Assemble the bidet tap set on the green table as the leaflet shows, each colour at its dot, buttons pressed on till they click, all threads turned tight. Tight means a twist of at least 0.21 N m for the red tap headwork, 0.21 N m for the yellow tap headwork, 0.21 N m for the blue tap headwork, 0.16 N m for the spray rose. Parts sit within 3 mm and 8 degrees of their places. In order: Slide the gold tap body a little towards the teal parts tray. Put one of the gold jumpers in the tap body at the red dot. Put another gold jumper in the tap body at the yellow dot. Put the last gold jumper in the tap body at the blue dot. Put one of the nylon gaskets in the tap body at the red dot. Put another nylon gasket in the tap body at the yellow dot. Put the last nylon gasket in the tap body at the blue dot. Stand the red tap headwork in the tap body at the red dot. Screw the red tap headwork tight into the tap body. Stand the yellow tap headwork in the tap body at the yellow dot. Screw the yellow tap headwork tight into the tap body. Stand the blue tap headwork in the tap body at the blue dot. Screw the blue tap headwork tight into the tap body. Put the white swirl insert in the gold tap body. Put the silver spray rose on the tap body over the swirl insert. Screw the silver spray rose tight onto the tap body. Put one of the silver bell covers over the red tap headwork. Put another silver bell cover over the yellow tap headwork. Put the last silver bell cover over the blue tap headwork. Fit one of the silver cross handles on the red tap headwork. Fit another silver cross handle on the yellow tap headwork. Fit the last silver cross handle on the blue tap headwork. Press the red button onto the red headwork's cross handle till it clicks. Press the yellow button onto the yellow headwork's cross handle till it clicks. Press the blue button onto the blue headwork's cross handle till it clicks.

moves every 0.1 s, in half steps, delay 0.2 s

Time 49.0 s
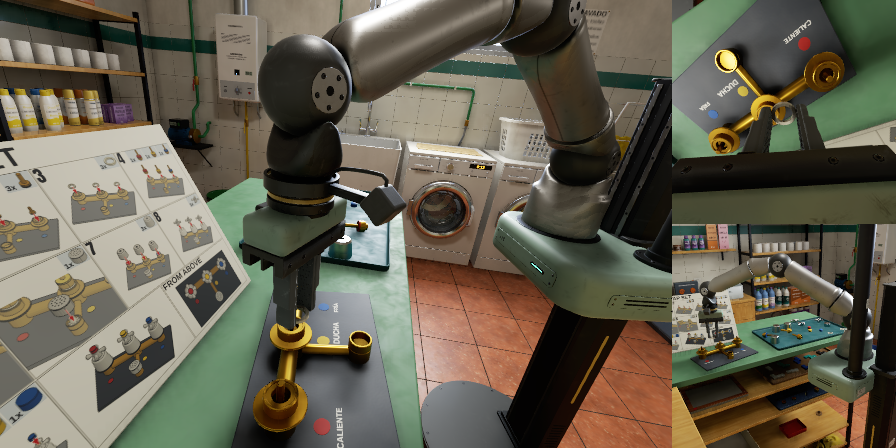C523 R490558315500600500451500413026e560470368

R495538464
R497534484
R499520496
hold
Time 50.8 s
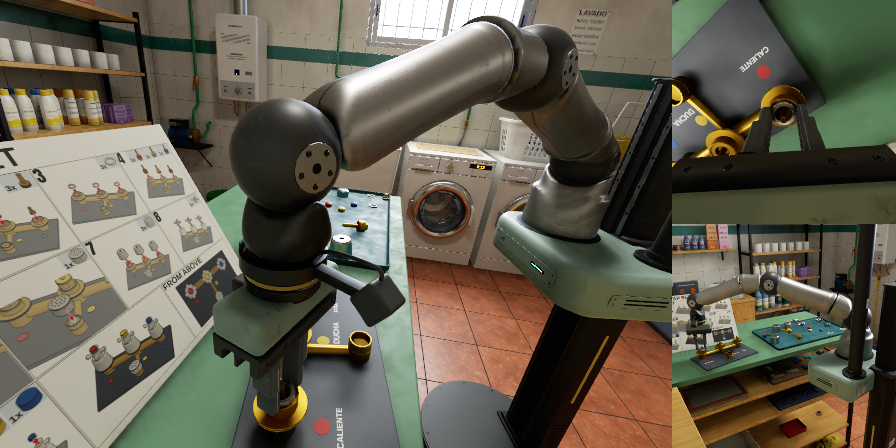C523 R489569302500600500451500413039e557488358

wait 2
R502470508
R504442522500500500503
R514438560
R524456599
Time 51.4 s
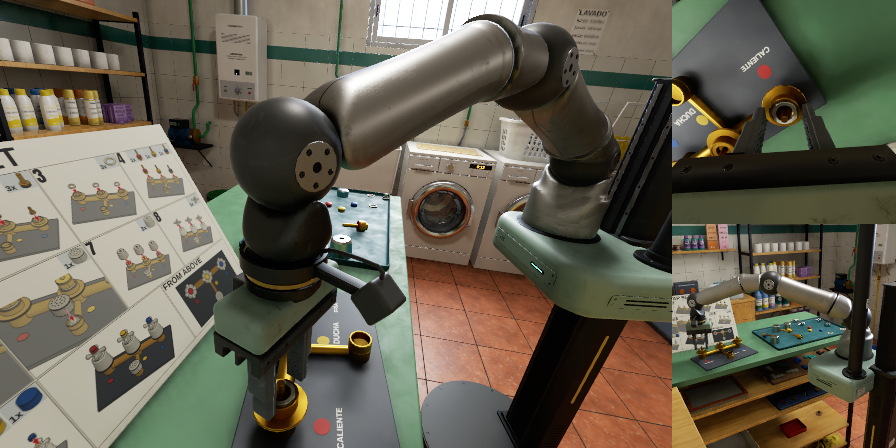C523 R489567303500600500451500413039e557486359

R528476623
R531496626
R531506628
R532506630
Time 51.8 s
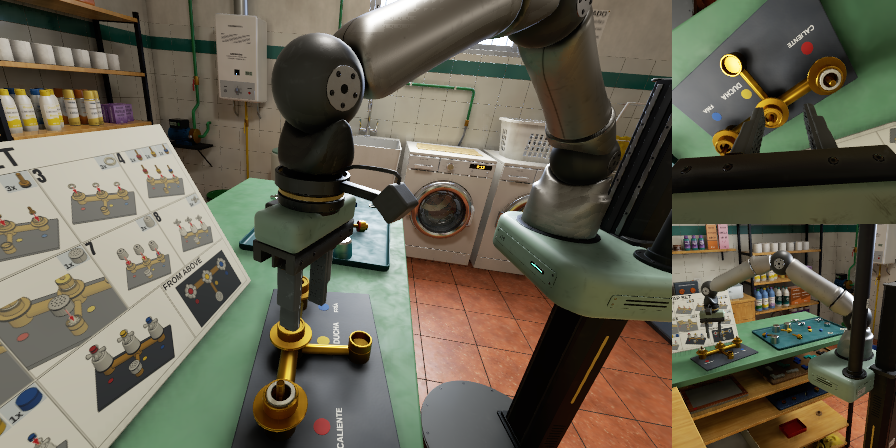C523 R494557325499600500451499413042e564461375

R531506628
R531508626
R531508626
R531508628
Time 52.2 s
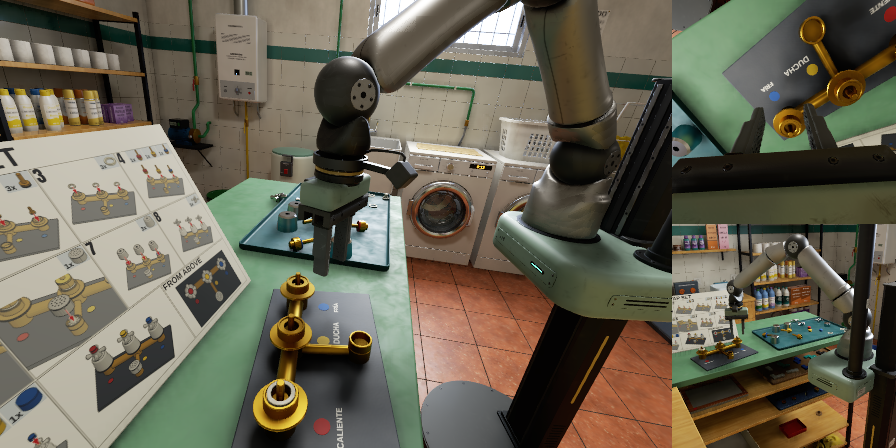C523 R501559354499600500451499413042e570448389

R531506628
R531506628
R529506629
R529508629
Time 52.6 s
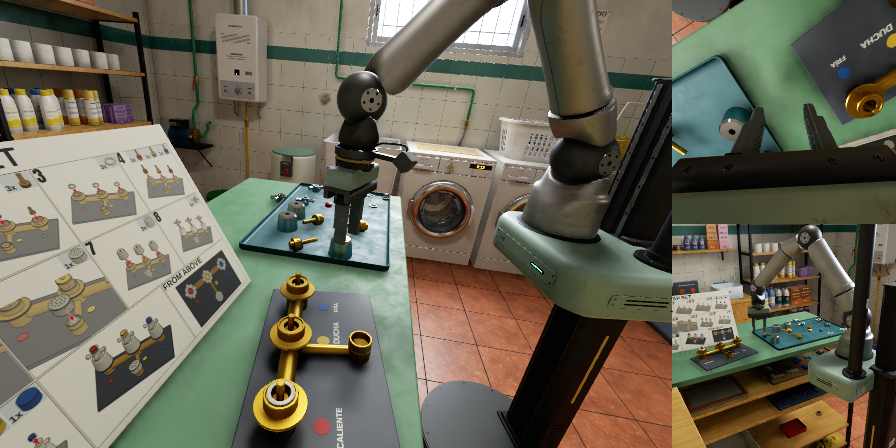C523 R508560382500600499451499413042e575442402

R531508628
R531506628
R531506628
R529506627
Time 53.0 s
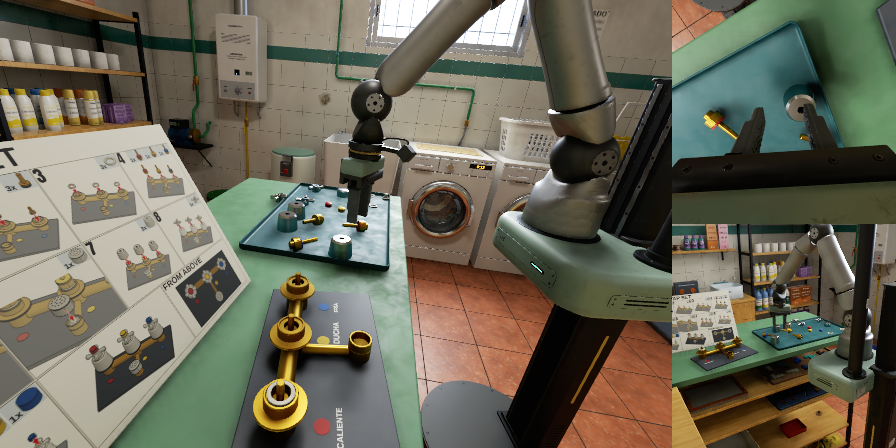C523 R515562411500600500451500413042e579438414

R531508628
R531508628e510502559
R531508628
R529506629
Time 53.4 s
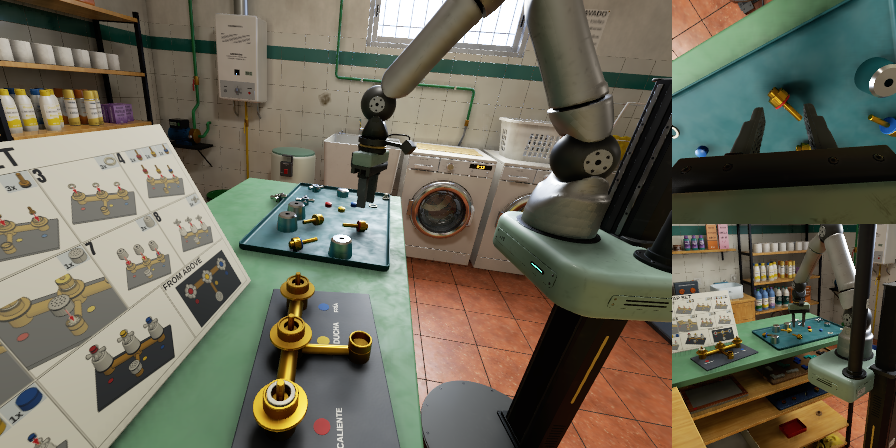C523 R521563440500600500451500413042e581438426

R529506629
R531508624
R528510609
R521512586
